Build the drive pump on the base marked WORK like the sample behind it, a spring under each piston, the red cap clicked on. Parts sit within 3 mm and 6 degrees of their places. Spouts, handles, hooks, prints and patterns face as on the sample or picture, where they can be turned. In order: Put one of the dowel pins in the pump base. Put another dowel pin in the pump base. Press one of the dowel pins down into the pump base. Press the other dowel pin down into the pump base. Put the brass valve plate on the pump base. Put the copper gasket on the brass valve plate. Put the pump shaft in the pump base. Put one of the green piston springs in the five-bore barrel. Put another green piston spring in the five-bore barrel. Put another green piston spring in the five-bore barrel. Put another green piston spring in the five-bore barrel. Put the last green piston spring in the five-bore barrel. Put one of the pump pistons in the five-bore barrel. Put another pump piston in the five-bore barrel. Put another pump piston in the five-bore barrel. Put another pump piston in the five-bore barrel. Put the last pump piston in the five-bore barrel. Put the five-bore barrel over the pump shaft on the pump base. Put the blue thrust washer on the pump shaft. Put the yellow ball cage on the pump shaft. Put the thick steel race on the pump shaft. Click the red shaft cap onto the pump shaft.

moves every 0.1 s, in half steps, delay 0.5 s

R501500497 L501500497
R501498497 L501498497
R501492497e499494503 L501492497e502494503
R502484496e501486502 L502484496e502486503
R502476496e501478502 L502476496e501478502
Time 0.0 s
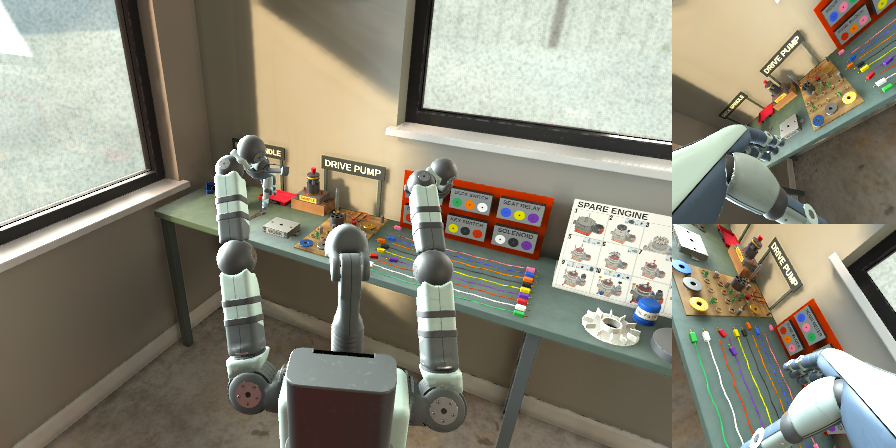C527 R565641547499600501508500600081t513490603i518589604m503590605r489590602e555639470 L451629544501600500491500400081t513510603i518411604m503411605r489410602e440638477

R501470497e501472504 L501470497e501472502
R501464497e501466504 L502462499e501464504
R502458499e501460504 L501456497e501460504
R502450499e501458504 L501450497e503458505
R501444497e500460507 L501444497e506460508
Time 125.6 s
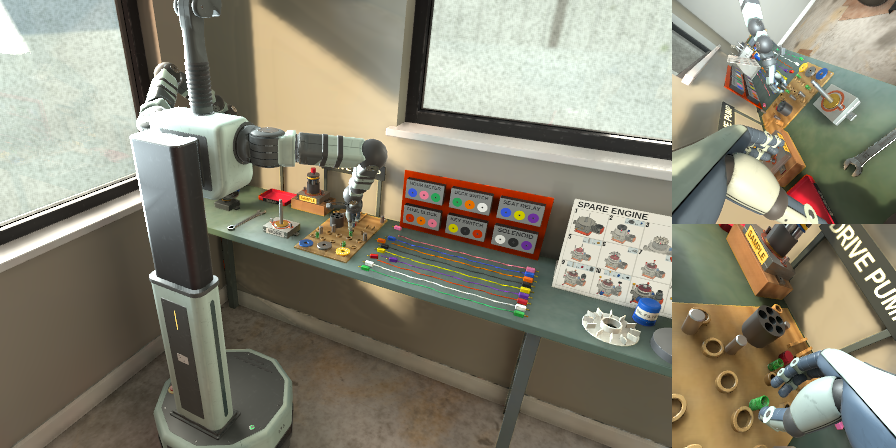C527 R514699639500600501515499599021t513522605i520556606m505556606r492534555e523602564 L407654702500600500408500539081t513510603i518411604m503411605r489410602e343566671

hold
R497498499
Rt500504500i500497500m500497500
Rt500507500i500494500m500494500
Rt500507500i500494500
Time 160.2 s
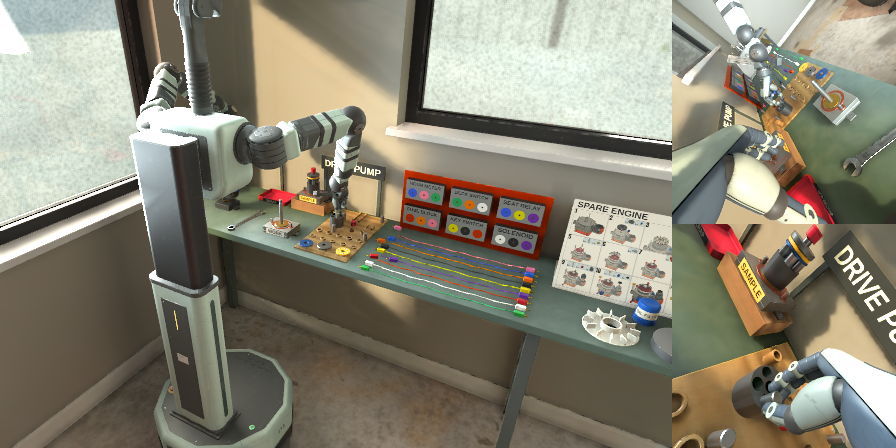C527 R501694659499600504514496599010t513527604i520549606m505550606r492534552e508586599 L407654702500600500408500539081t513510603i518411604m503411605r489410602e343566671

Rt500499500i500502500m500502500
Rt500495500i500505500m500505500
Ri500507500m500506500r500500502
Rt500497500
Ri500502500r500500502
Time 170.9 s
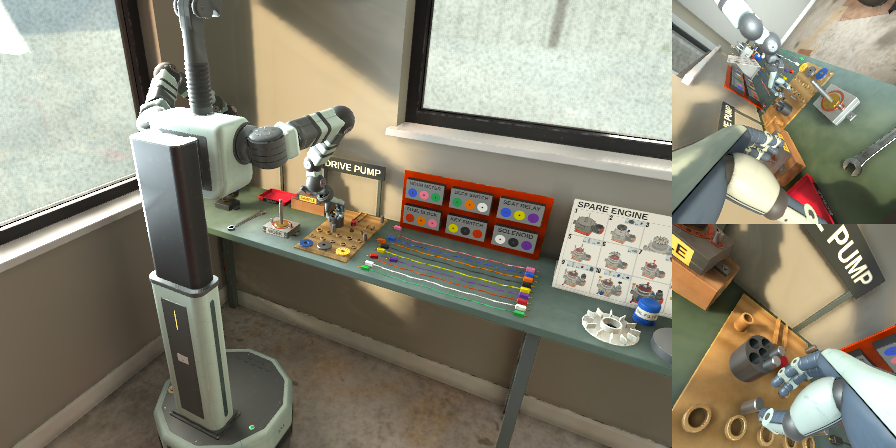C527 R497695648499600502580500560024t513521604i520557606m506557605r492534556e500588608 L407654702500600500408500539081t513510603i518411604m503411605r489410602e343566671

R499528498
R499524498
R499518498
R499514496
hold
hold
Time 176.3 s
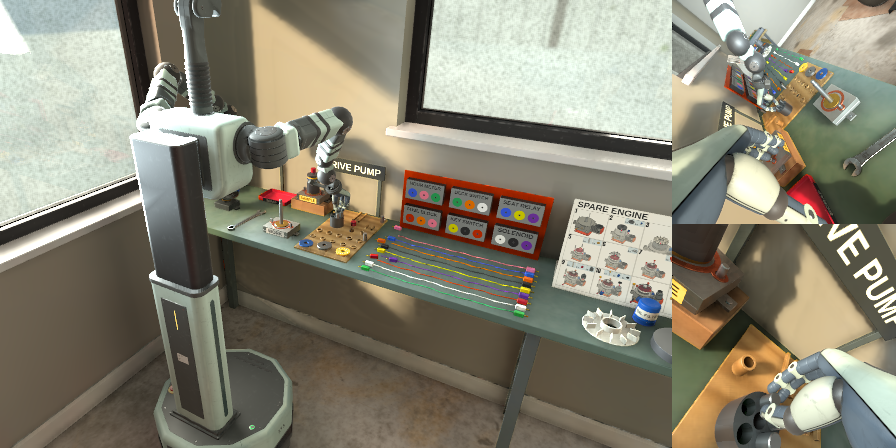C527 R502694668497600501568501573011t513525605i520548606m506548605r492534552e498589610 L407654702500600500408500539081t513510603i518411604m503411605r489410602e343566671

Rt500498500
Rt500501500r500500503
hold
hold
R501484494500498500500
R506458488500494500500
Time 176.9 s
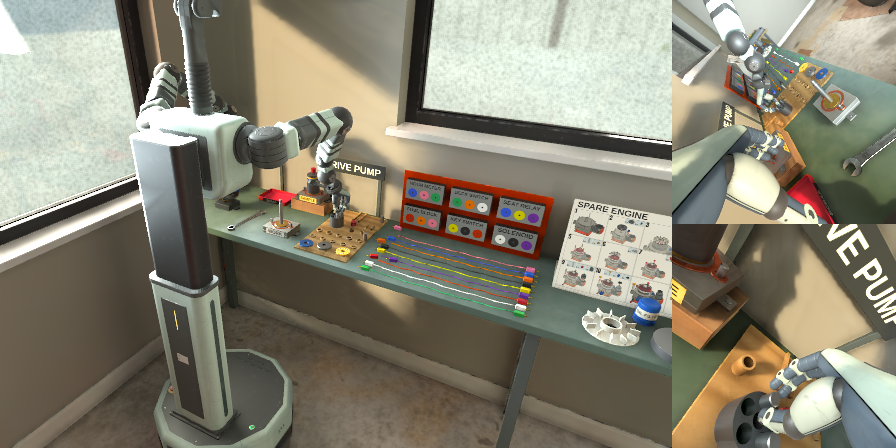C527 R502694668497600501568501573022t512520605i520555606m506555605r492534553e498589610 L407654702500600500408500539081t513510603i518411604m503411605r489410602e343566671

R520448472500484500500
R535462449500472500500
R542480435502464499500e557474424
R544494433502462499500
R540504438500462500500
R538506442500460500500
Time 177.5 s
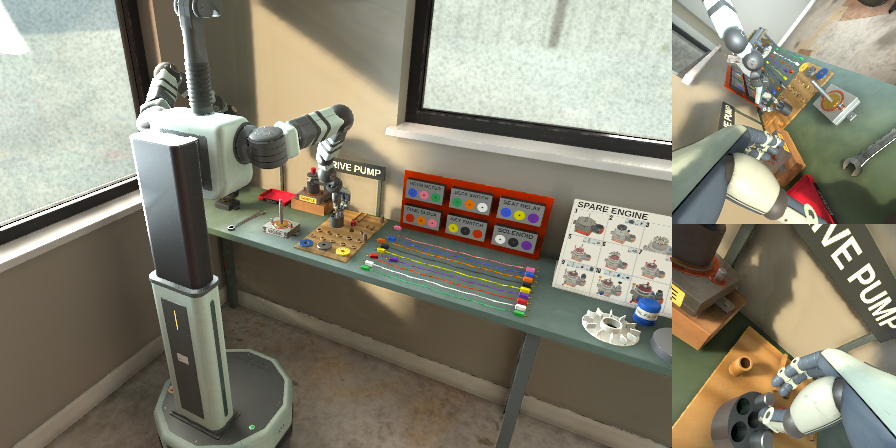C527 R503690667497600501567501574023t513521605i520557606m506557605r492534555e500585609 L407654702500600500408500539081t513510603i518411604m503411605r489410602e343566671

R536508443502460499500
R538510442502460499500
R540514441502460499500
R542518437500462500500
R535526442500468500500
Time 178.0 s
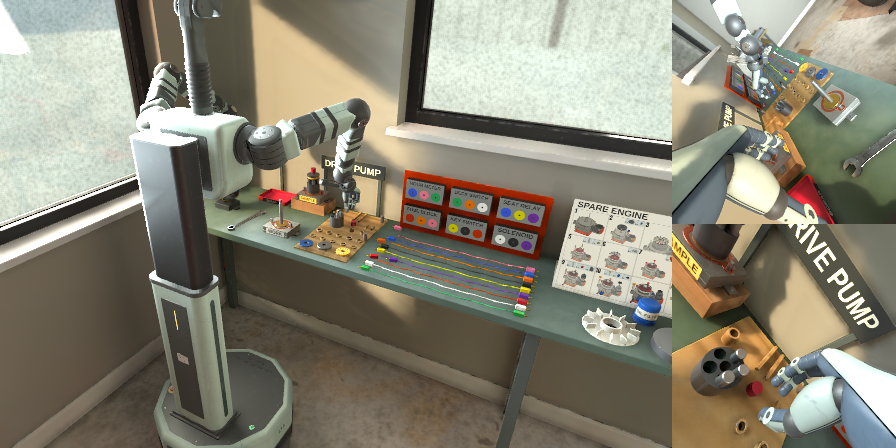C527 R513685653498600501542500591023t513521605i520557606m506557605r492534555e512578591 L407654702500600500408500539081t513510603i518411604m503411605r489410602e343566671

R527534457500476500500
R515530473500486500500
R506516488
hold
R497498499
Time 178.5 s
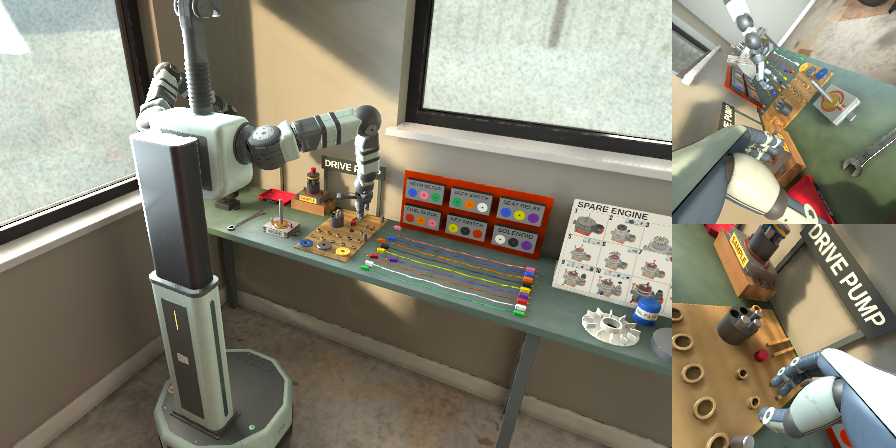C527 R523689638499600501508499600023t513521605i520558606m506557605r492534555e519581577 L407654702500600500408500539081t513510603i518411604m503411605r489410602e343566671

hold
hold
R499510498
R499522498
R497526499
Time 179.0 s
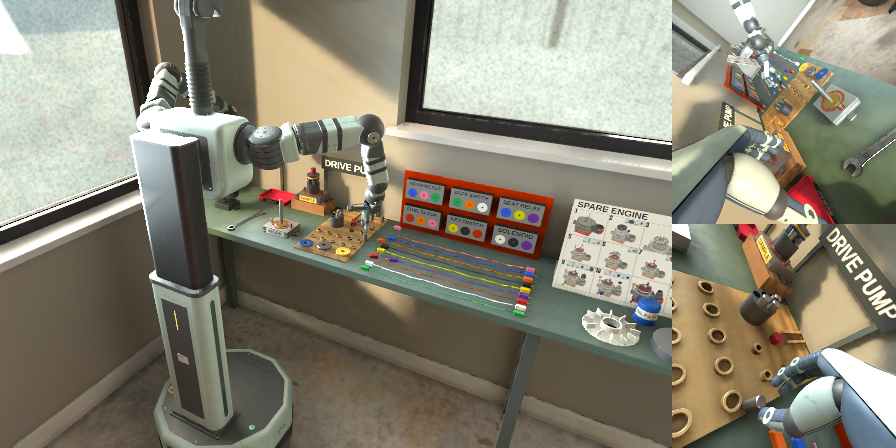C527 R527695632499600501496499600023t513521605i520558606m506557605r492534555e520586575 L407654702500600500408500539081t513510603i518411604m503411605r489410602e343566671

R497522499
R497518499
R499514498
hold
hold
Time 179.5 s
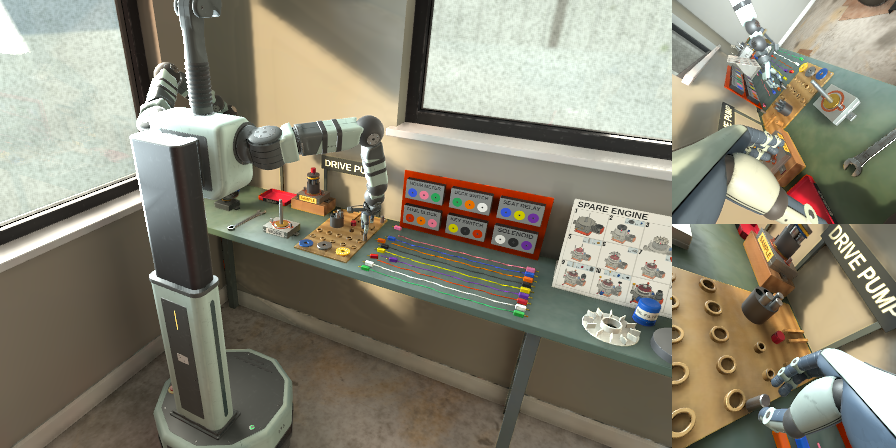C527 R527697632499600501497499600023t513521605i520558606m506557605r492534555e520588576 L407654702500600500408500539081t513510603i518411604m503411605r489410602e343566671

R497498499
hold
hold
hold
Rt500506500i500495500m499496500
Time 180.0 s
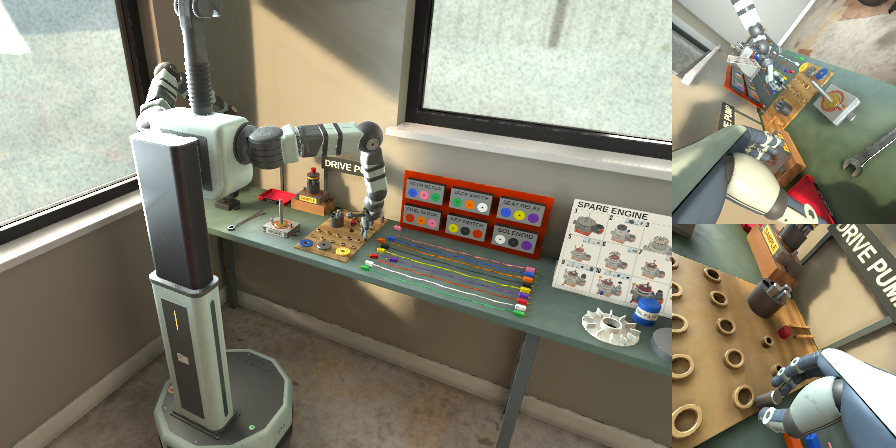C527 R527702632499600501497499600023t513521605i520558606m506557605r492534555e520592577 L407654702500600500408500539081t513510603i518411604m503411605r489410602e343566671

Rt500507500i500494500m499495500
Rt500507500i500493500m500495500
Rt500506500i499493500m500495500
Rt500506500i499493500m500495500
Rt500502499i499497499m500499500
Rt501506498i499497498m500499499r500500499
Rr500500498
R497488499
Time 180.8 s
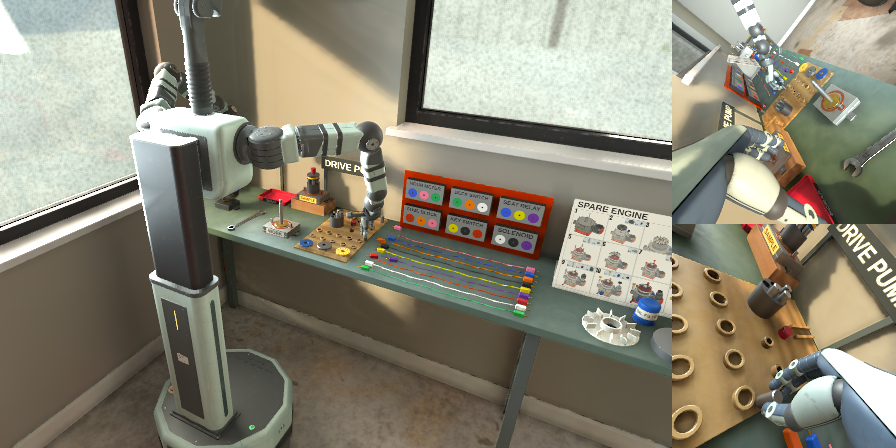C527 R527702632499600501497499600011t513528605i520551606m505552605r492534555e520592577 L407654702500600500408500539081t513510603i518411604m503411605r489410602e343566671

R495466503i500497499m500498499r500500498
R482446517e498458494
R462438533
R445440547
R438448557
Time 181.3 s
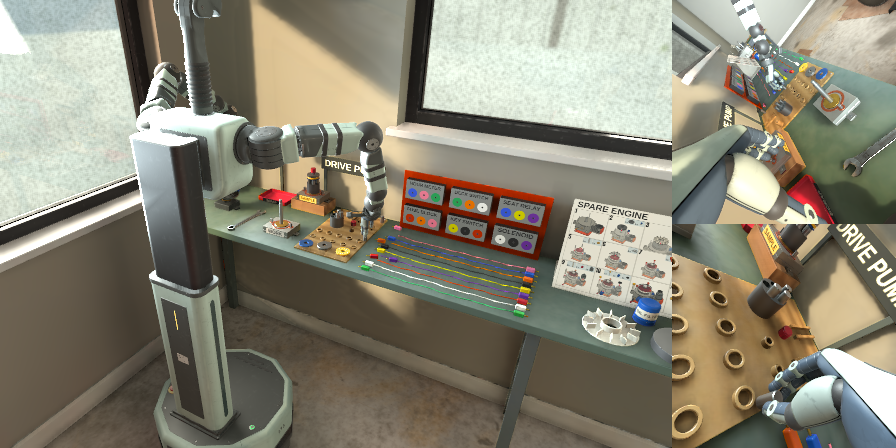C527 R527702632499600501497499600009t512529605i520550606m505551606r492534554e520592577 L407654702500600500408500539081t513510603i518411604m503411605r489410602e343566671

R432458564
R431464562
R430470560
R431476562
R436494556
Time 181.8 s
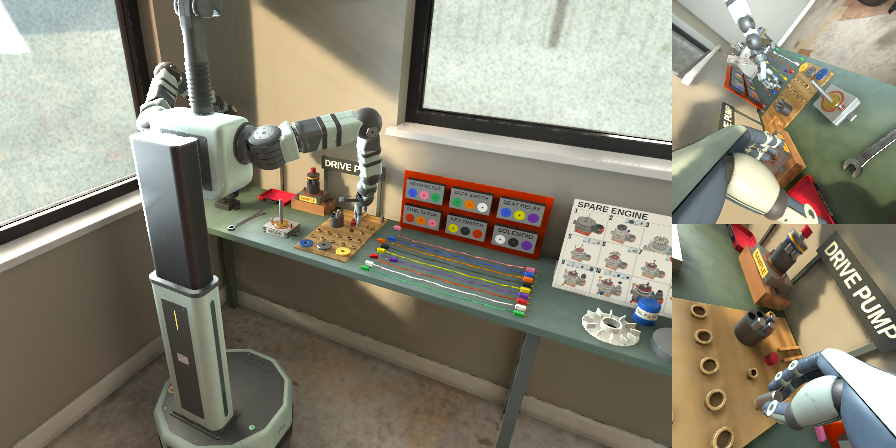C527 R519688640499600501497499600009t512529605i520550606m505551605r492534552e519582578 L407654702500600500408500539081t513510603i518411604m503411605r489410602e343566671

R450518544
R468534527
R485538513
R497528502
R499514496
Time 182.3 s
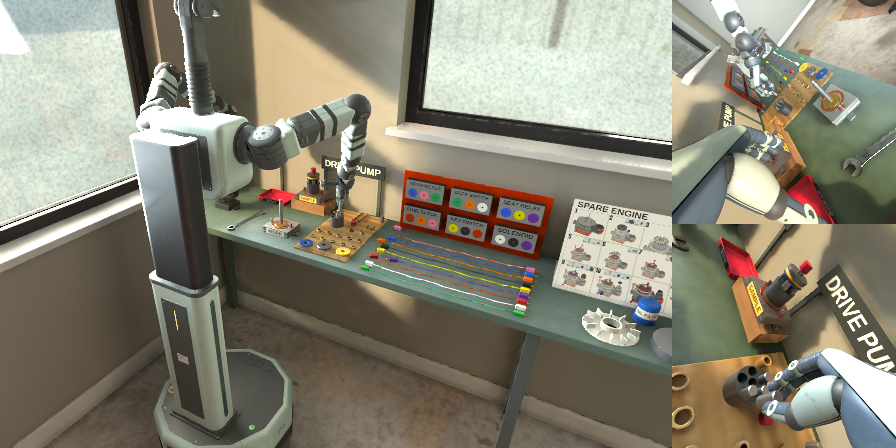C527 R501681656499600501497499600009t512529605i521550606m505551605r492534552e511575591 L407654702500600500408500539081t513510603i518411604m503411605r489410602e343566671

hold
hold
hold
R499500498499500498500
R499504496498500497500
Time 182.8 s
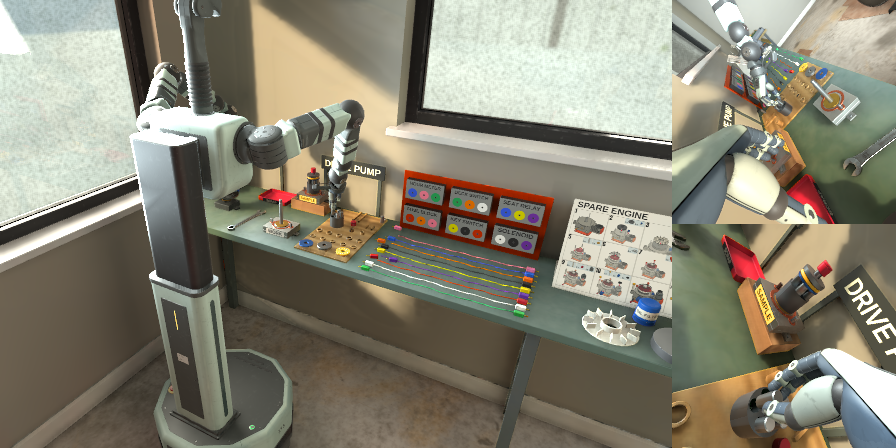C527 R496689662499600501497499600009t512529605i521550606m505551605r492534552e507581600 L407654702500600500408500539081t513510603i518411604m503411605r489410602e343566671

R499506496
R499506496
R499506498e503514501
R499508498
R501514497
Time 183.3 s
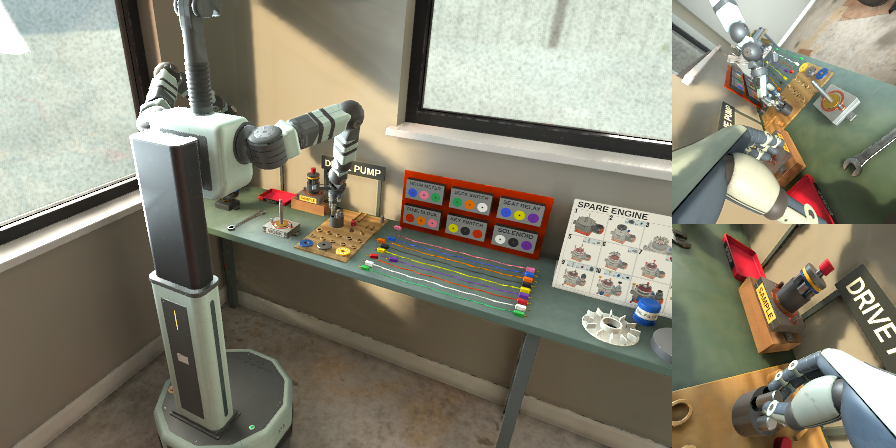C527 R496689661500600500497500600009t512529605i520550606m505551605r492534552e507582600 L407654702500600500408500539081t513510603i518411604m503411605r489410602e343566671

R501518497
R499512498
R499504498
hold
hold
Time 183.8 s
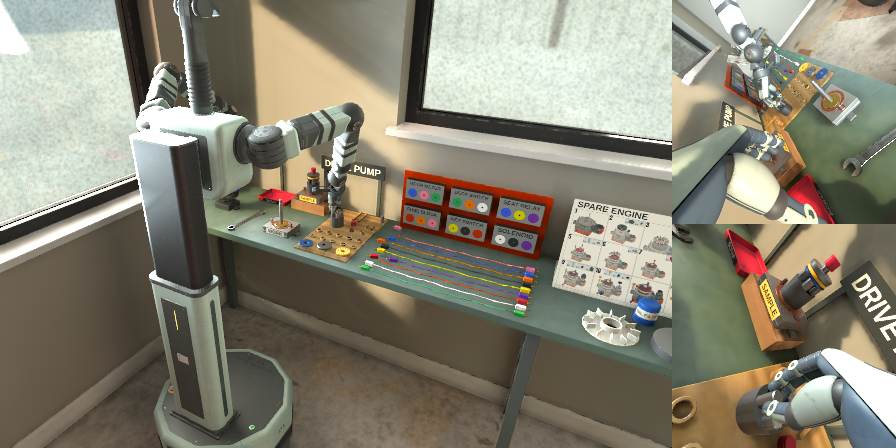C527 R496691661500600500497500600009t512529605i521550606m505551605r492534552e507583600 L407654702500600500408500539081t513510603i518411604m503411605r489410602e343566671

Rt501503499i500498499m500499499
Rt500501500i500499500m500499500
Rt500499500i500501500m500501500
hold
Rt500499500i500502500m500502500
Rt500499500
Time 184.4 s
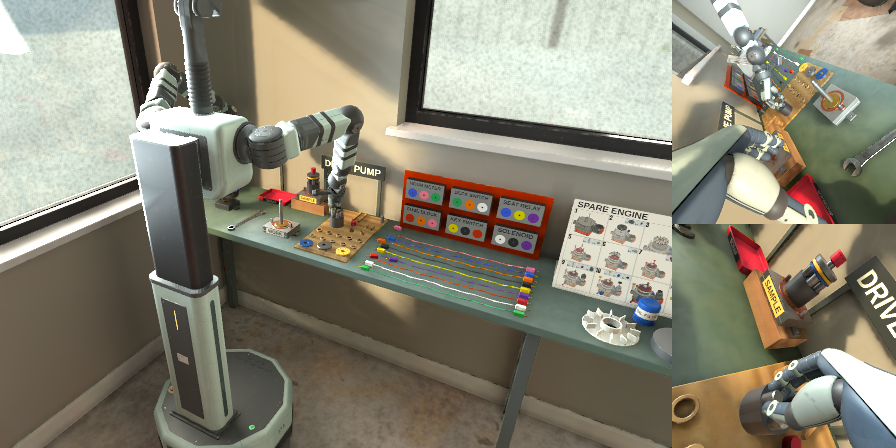C527 R496694661500600500497500600009t512529605i521550606m505551605r492534552e507586601 L407654702500600500408500539081t513510603i518411604m503411605r489410602e343566671

Rt500495500i500505500m500505500
Rt500494500i499506500m500506500r500500501
Rm500504500r500500502
Ri499502500m500501500
Rr500500502
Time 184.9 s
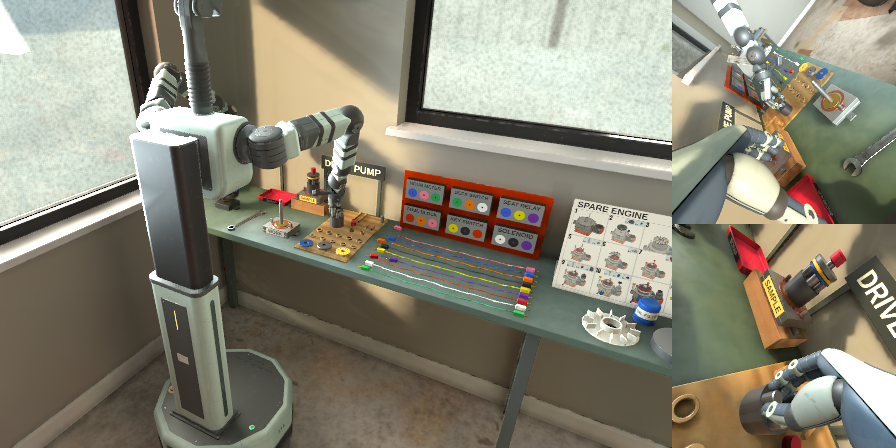C527 R496694661500600500497500600012t512527605i521551606m505552605r492534552e507586601 L407654702500600500408500539081t513510603i518411604m503411605r489410602e343566671

hold
R502486499
R507462500
R529450504500504500500
R560458510502508499500
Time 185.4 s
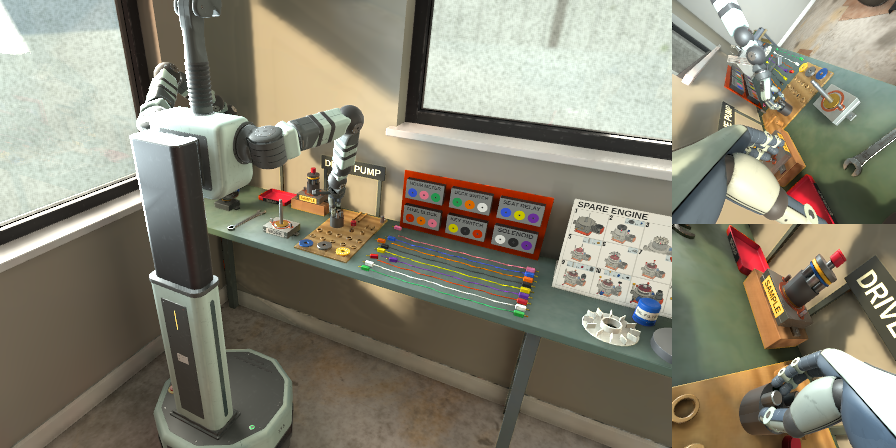C527 R496694661500600500497500600024t512521605i520557606m505558605r492534554e507586601 L407654702500600500408500539081t513510603i518411604m503411605r489410602e343566671

R585476514500512500500
R596492516501514502500
R599502517501516502500
R598508515500516500500
R596510516502516499500
R593512516502516499500
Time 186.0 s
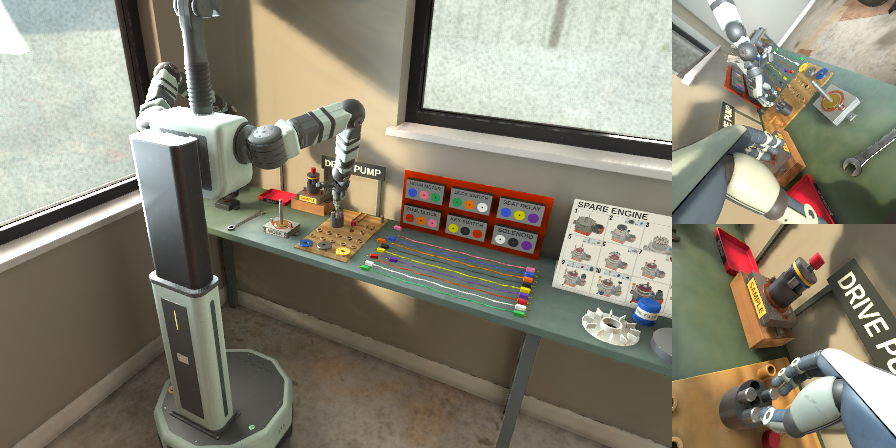C527 R502686663501600500499500600024t512521605i520557606m505558605r492534555e508580598 L407654702500600500408500539081t513510603i518411604m503411605r489410602e343566671

R589516517502514499500
R581518515503512501500
R564524512503508501500
R543530507500506500500
R522526504
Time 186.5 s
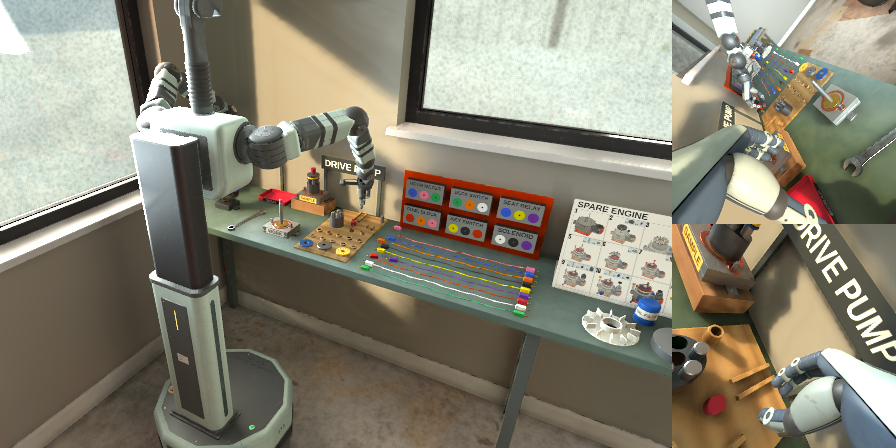C527 R527686667500600500513500599024t512521605i520557606m505558605r492534555e510587596 L407654702500600500408500539081t513510603i518411604m503411605r489410602e343566671

R507512500
hold
hold
hold
hold
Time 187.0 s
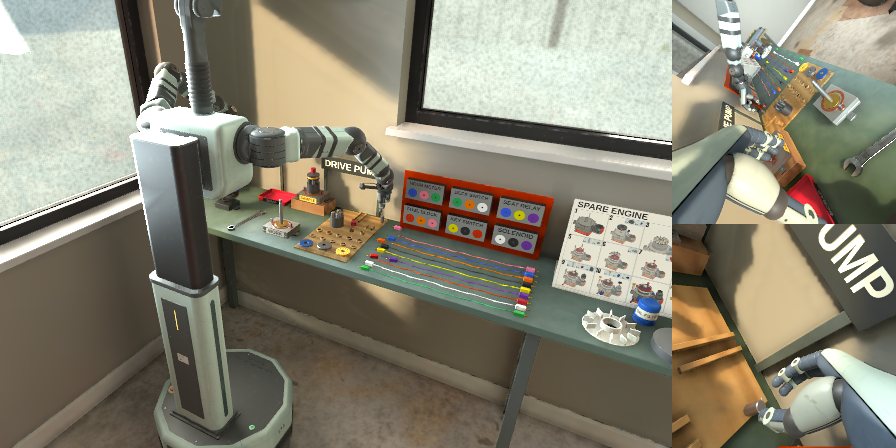C527 R546693671499600501522499598024t512521605i520557606m505558605r492534555e509603599 L407654702500600500408500539081t513510603i518411604m503411605r489410602e343566671

R497498495
R497496495
hold
hold
hold
R498510497
